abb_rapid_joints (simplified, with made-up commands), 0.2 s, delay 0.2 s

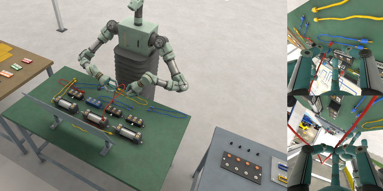R joints 41 30 -53 110 -106 53 39, 447 61 187, 7 94 -34, -100 7 0, 2, tips 0 -12 133, 6 5 132, -6 5 131. L joints 25 47 -37 134 89 -89 18, 378 119 116, 22 -58 -79, -28 73 -62, 40, tips 0 28 146, 24 -14 146, -24 -14 147. Torso joints 434. Base. Camera 1331 688 1234, -64 -29 -71, -46 88 6
T_ROB_R: MoveAbsJ [41.1,30.4,-53.1,109.5,-106.0,53.4,39.0], v10, fine, tool0;
T_ROB_R: g_MoveTo 2.1;
T_ROB_R: Set_thumb [0.0,-11.6,133.3];
T_ROB_R: Set_index [6.5,4.9,131.8];
T_ROB_R: Set_middle [-5.9,4.8,131.3];
T_ROB_L: MoveAbsJ [25.0,47.3,-37.4,134.4,89.4,-88.7,18.4], v10, fine, tool0;
T_ROB_L: g_MoveTo 39.7;
T_ROB_L: Set_thumb [0.0,28.0,146.2];
T_ROB_L: Set_index [23.8,-14.1,146.3];
T_ROB_L: Set_middle [-24.4,-13.6,146.5];
Set_torso [433.5];
Set_base [0.0,0.0,0.0];

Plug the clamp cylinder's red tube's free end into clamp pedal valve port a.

T_ROB_R: MoveAbsJ [41.1,30.4,-53.1,109.5,-105.9,53.4,39.0], v10, fine, tool0;
T_ROB_R: g_MoveTo 0.0;
T_ROB_R: Set_thumb [0.0,-6.3,129.5];
T_ROB_R: Set_index [3.0,1.8,128.5];
T_ROB_R: Set_middle [-3.4,2.3,128.5];
T_ROB_L: MoveAbsJ [26.1,43.5,-38.9,129.8,89.3,-88.4,17.1], v100, fine, tool0;
T_ROB_L: g_MoveTo 39.5;
T_ROB_L: Set_thumb [0.0,28.4,146.1];
T_ROB_L: Set_index [23.6,-13.5,146.5];
T_ROB_L: Set_middle [-24.5,-13.7,146.5];
